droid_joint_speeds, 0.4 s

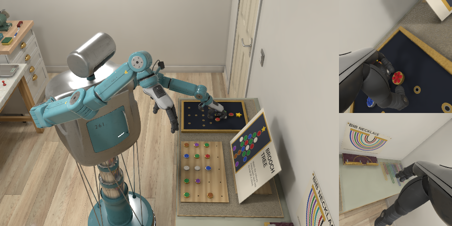R joints 122 -16 -54 37 55 -106 46, 505 56 621, 0 0 -100, 100 0 0, 96, tips 15 -12 123, 21 106 124, 4 106 125. L joints -39 35 45 89 40 -44 19, 172 682 35, 0 0 -100, -64 -77 0, 23, tips 16 -20 107, 16 -73 108, 7 -44 74. Torso joints 457. Base. Camera 1201 -436 1386, -61 45 -65, 61 79 -3

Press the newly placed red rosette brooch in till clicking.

[0.00, -0.01, 0.00, -0.02, 0.00, 0.01, -0.01, 0.00, 0.000, 0.000, 0.000, 0.000, 0.000, 0.000, 0.000, 0.000, 0.000, -0.02, -0.08, -0.02, 0.03, -0.04, 0.05, -0.01, 0.76, 0.000, 0.000, 0.000, 0.000, 0.000, 0.000, 0.000, 0.000, 0.000, 0.000, 0.000, 0.000, 0.000]
